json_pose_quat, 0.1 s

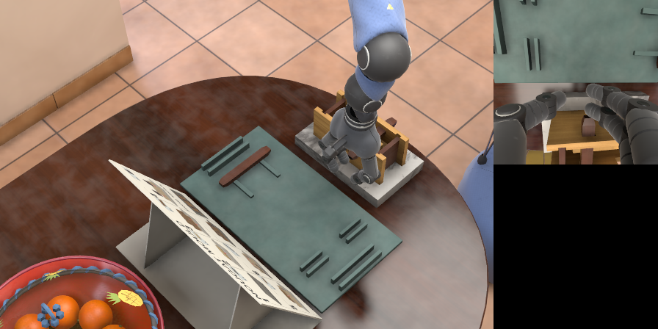R 777 90 105, 2 -11 -99, 30 -95 11, 27, tips 0 -25 177, 15 24 178, -15 24 178. Camera 1318 983 1469, -21 -58 -79, -92 39 -5
{"arm": {"position": [0.777, 0.090, 0.105], "rotation": [0.057, 0.987, 0.151, 0.003], "gripper": 0.027, "thumb": [0.000, -0.025, 0.177], "index": [0.015, 0.024, 0.178], "middle": [-0.015, 0.024, 0.178]}}

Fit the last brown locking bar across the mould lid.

{"arm": {"position": [0.803, 0.085, 0.102], "index": [0.015, 0.025, 0.178], "middle": [-0.015, 0.024, 0.179]}}
